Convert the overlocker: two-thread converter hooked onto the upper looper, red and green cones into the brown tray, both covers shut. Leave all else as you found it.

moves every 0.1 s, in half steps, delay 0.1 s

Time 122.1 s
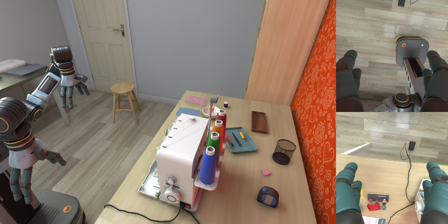C533 R402616342500600500526500596112t519434631i519566631m481566631r481434631e331590339 L382615458500600500474500403112t519566631i519434631m481434631r481566631e343596512

R496500499 L498498498
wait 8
Rt500501500i500499500m500499500r500501500 L498500498t500499500i500501500m500501500r500499500
R494506503499498496500t500512500i500488500m500488500r500512500 L499502490499502496500t500495500i500505500m500505500r500495500
R491514509501492492500 L501506478497504490500
R483528520500484486500t500511500i500489500m500489500r500511500e452470442 L504510453492508483500t500495500i500505500m500505500r500495500
R474540532499478478500t500510499i500490499m500490499r500510499e439474419 L509516430486510474500t500495500i500505500m500505500r500495500
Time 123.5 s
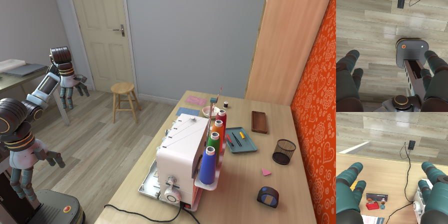C533 R402618343503600500524500597095t519445631i519556632m481556632r481444632e329588337 L383615456503600499472500404107t519561631i519438631m481438631r481562631e343596512

R466552545500470470500t500511498i500490500m500490500r500510500e428478413 L514522407483514466500t500495500i500505500m500505500r500495500e517502490
R461560554499464464500t500511493i500489495m500489495r500511495 L518526393480516458500t500495500i500504500m500504500r500495500
R457568560501460462500t500515485i500488488m500488488r500512488 L519530385478518456500t500496500i500504500m500504500r500496500
R456570560501460462500t500516483i500485484m500485484r500515484e444510425 L519530381478518455500t500496500i500504500m500504500r500496500e528506482
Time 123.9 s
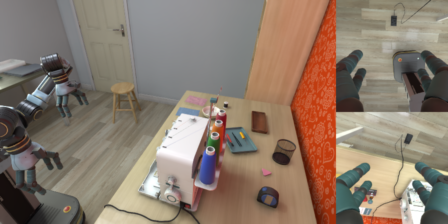C533 R397627350520598500507498600070t519458627i519544630m481544630r481456630e317584323 L386619440522597489465498406096t519555631i519444631m481444631r481556631e345596511

R459566556502462466500t500513486i500486484m500486484r500514484e457520433 L519530381476520455500t500496500i500504500m500504500r500496500
R464558549502466469500t500509491i500488488m500488488r500512488 L520532378476520453500t500496500i500504500m500504500r500496500
R474544536501474478500t500508495i500491491m500491491r500509491 L521532380476520453500t500495500i500504500m500504500r500496500
R481530525502482484500t500509498i500492495m500492495r500508495 L519532383478520455500t500495500i500504500m500504500r500496500
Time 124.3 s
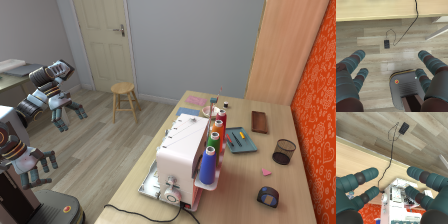C533 R392638360539592506485499599037t519474610i519528613m481528613r481472613e309585312 L391625420544586475454497411087t519551631i519448631m481448631r481552631e349595507

R488516514t500511499i500491497m500491497r500509497 L518528391478518458500t500495500i500504500m500504500r500496500
Ri500490499m500490499r500510499 L515526403481518462500t500495500i500504500m500504500r500496500
Rt500505500i500489500m500489500r500511500 L510520426484514470500t500495500i500504500m500504500r500496500
R498500500t500504500i500495500m500495500r500505500 L505514449487510479500t500495500i500504500m500504500r500496500
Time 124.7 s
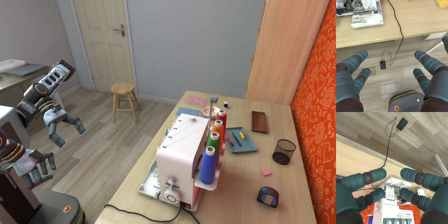C533 R390640362543590509479500598018t519485609i519519609m481519609r481481609e306586310 L394629403558572462446499416078t519545631i519452631m481452631r481548631e354594500

Ri500495500m500495500r500505500 L502506471492506489500t500495500i500504500m500504500r500495500
Rt500503498i500496497m500496497r500504497 Lt500495500i500504500m500504500
Rt500501500i500499500m500499500r500501500 Lt500495500i500505500m500505500r500495500
Ri500499500m500499500r500501500 Lt500495500i500505500r500495500
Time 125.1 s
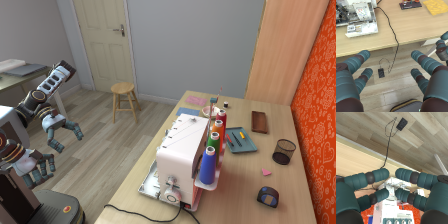C533 R390641362543590509479500598007t519489609i519512609m481512609r481488609e306586310 L395630397562565456443500418067t519539631i519456631m481456631r481543631e356593497

Rt500499501 Lt500495500i500505500m500505500r500495500
Ri500500501m500500501r500500501 Lt500495500i500505500m500505500r500495500
Lt500495500i500505500m500505500r500495500
Lt500495500i500505500m500505500r500495500
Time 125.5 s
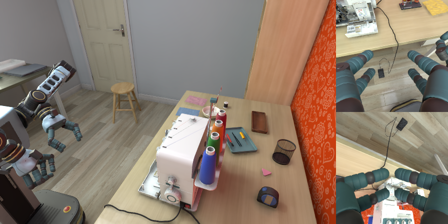C533 R390641362543590509479499598007t519489609i519512609m481512609r481488609e306587310 L395631396562565456442500418055t519533631i519462631m481462631r481538631e356593497

R496498501 L496498501t500495500i500505500m500505500r500495500
Lt500495500i500505500m500505500r500495500
Lt500495500i500505500m500505500r500495500
Lt500495500i500505500m500505500r500495500
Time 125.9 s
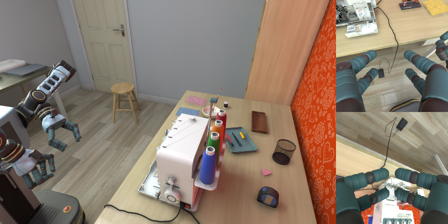C533 R390640362543590509479500598007t519488609i519512609m481512609r481488609e306586310 L395630396562565456442500418044t519527631i519467631m481467631r481532631e356593497

Lt500494500i500505500m500505500r500495500
Lt500495500i500505500m500505500r500495500
Lt500495500i500506500m500506500r500495500
Lt500494500i500506500m500506500r500494500
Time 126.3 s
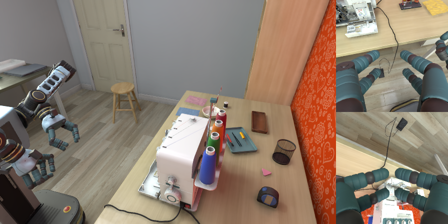C533 R390640362543590509479500598007t519488609i519512609m481512609r481488609e306586310 L395630396562565456442500418033t519521631i519472631m481471631r481528631e356593497

Lt500495500i500506500m500506500r500494500 B502504499
Lt500494500i500506500m500506500r500494500 B507511497
L501500504t500494500i500506500m500506500r500494500 B512519494
Lt500494500i500506500m500506500r500494500 B517526492
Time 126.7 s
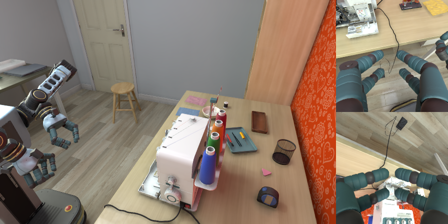C533 R391640363543590510480499598007t519488609i519512609m481512609r481488609e308586311 L396630397563564456442500418020t519515631i519478631m481478631r481521631e358593498

Lt500494500i500506500m500506500r500494500 B521533490
Lt500494500i500506500m500506500r500494500 B525539488
Lt500495500i500506500m500506500r500494500 B528544487
Li500506500m500506500r500494500 B531549486
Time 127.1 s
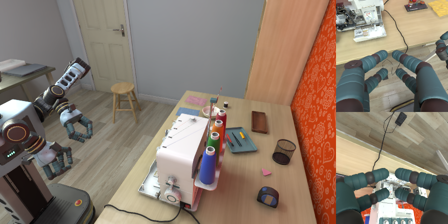C533 R404640372543590508483499599007t519488609i519512609m481512609r481488609e317587321 L411630406561565454439500421004t519507631i519486631m481486631r481514631e373593507

Li500506500m500506500r500494500 B534552484
Li500506500m500506500r500494500 B536555483
Li500506500m500506500r500494500 B536557483
Lt500496498i500507497m500506497r500494497 B537557483
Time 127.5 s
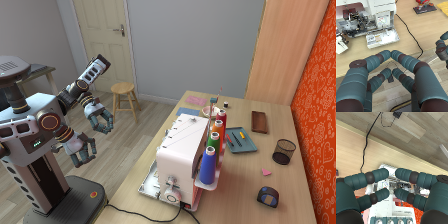C533 R423641384544590506488499599007t519488609i519512609m481512609r481488609e333587338 L431630418558565451435500424000t519505632i519491632m481492631r481507631e398593520

Li500506497m500504498r500496498 B537557483
Lt500496498i500505497 B536555483
Lt500496498i500506497m500505498r500495498 B534553484
B532550485
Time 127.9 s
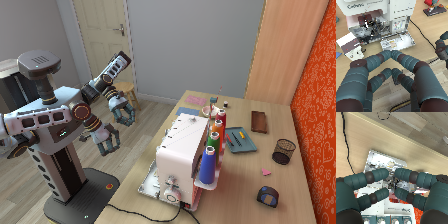C533 R444640397544590503493500600007t519488609i519512609m481512609r481488609e351586355 L454631430556565448432500427000t519505631i519492631m481493631r481506631e426593534

B529545486
Li500505498 B525540488
Lt500497499m500504498r500496498 B521534490
B518528492
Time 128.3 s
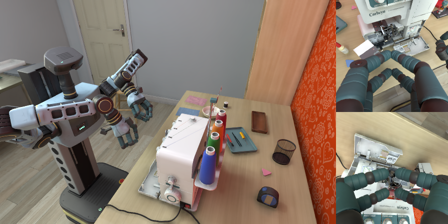C533 R460641406544590501497500600007t519488609i519512609m481512609r481488609e367586368 L472631439553565445429500430000t519504631i519492631m481493631r481506631e449593543

B513520494
Lt500497498 B508513496
hold
Lt500498498
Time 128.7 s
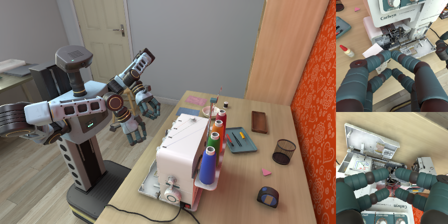C533 R467641409544590501499500600007t519488609i519512609m481512609r481488609e374586374 L479631442552565445427500431000t519505631i519492631m481493631r481506631e460593548

hold
Li500504498
hold
Li500504498
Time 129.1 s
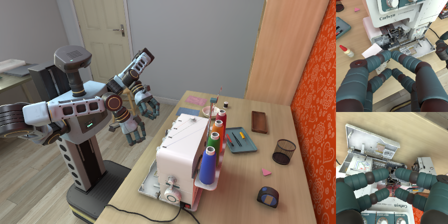C533 R466640409544590501499499600007t519488609i519512609m481512609r481488609e374586374 L478630441553565445428500431000t519505630i519492631m481493631r481506631e460593548

hold
hold
R506508501500502500500
R518520500500506502500 L498500500
R536544501501512506500 L496508497t500498499r500497498
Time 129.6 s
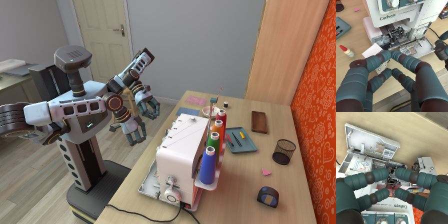C533 R467641409544590501500500600007t519488609i519512609m481512609r481488609e374586374 L478630441553565445428500431000t519505630i519492631m481493631r481506631e460593548

R555564501501518508500 L491522493498500498500m500503498
R571582501499522510500 L484544484496500497500
R579594500499524510500 L477564475495500495500i500503498
R577598500499522510500 L467586464493502493500
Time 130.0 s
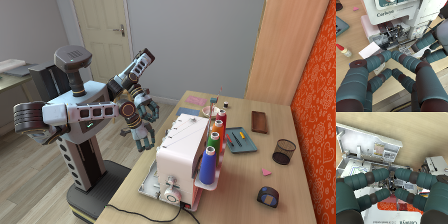C533 R477652408538592497510500599007t519488609i519512609m481512609r481488609e385588378 L477635440554563444428500431000t519505630i519493631m481493630r481506630e460593546

R568596499501518506500 L460600459493502493500e525504426
R556590499501512504500 L456608457491502493500e527512412
R546582500 L456610455491502493500e529522399
R534566500 L461608453491502491500e530536393
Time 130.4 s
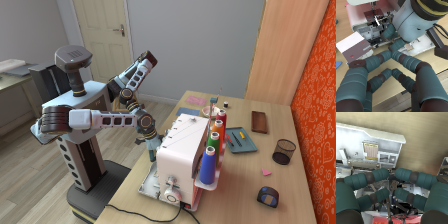C533 R488668408533594493520500598007t519488609i519512609m481512609r481488609e400595384 L471652433556558441428500431000t519505630i519492630m481493630r481506630e464594535

R522550499500502498500 L469602450491502491500e526546392
R510528501 L487588447491502491500e521552402
R504512499 L505574443491502493500e515552417
L519558443491500493500
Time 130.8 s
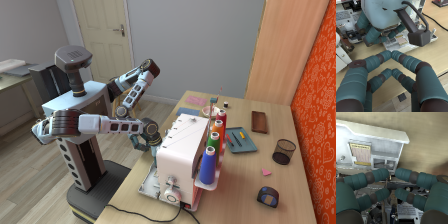C533 R492677408533594493521500598007t519488609i519512609m481512609r481488609e406600386 L467669424558553438427501432000t519505630i519492630m481493630r481506630e469601517

L527546446491500493500
L529532458
L522522469496500497500
L514510484
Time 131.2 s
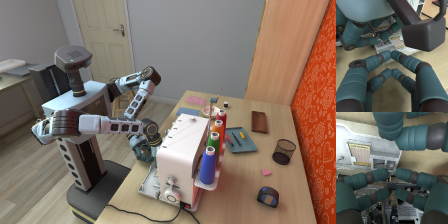C533 R493677408534594493521500598007t519488609i519512609m481512609r481488609e406600386 L471676416560548436427500432000t519505630i519492630m481493630r481506630e470608506

L505504493
L502500498500500498500
hold
hold
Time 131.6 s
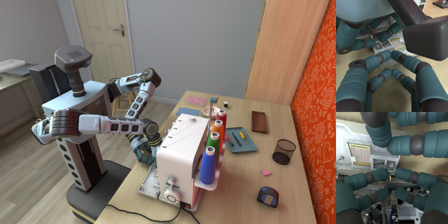C533 R492677408534594493521500598007t519488609i519512609m481512609r481488609e406600386 L473678413560547436427500432000t519505630i519492630m481493630r481506630e470610505

L500498502
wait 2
R498502500
R500506500
R500510500e505518491
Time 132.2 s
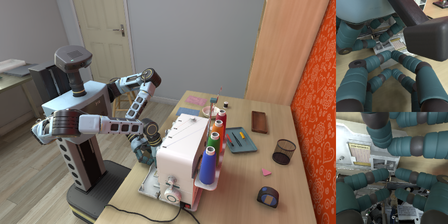C533 R492677408534594493521500598007t519488609i519512609m481512609r481488609e406600386 L473678413560547436427500432000t519505630i519492630m481493630r481506630e470610505

R500510500e507520489
R500510500
R500510500
R500508500
